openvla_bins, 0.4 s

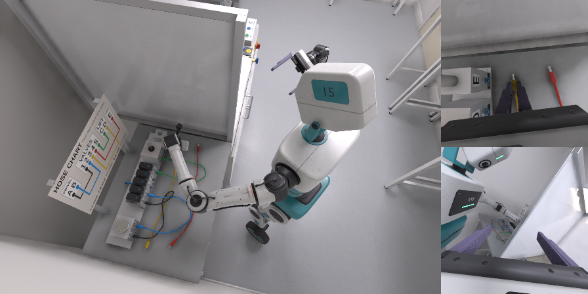R 290 -309 1154, -77 60 -23, -60 -80 -4, 128. L -227 3 1368, -3 11 99, 99 16 1, 13. Base. Camera 1243, 1 -45 -89

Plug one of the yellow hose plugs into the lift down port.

128 128 128 128 128 128 255 129 125 122 128 127 125 1 128 128 128
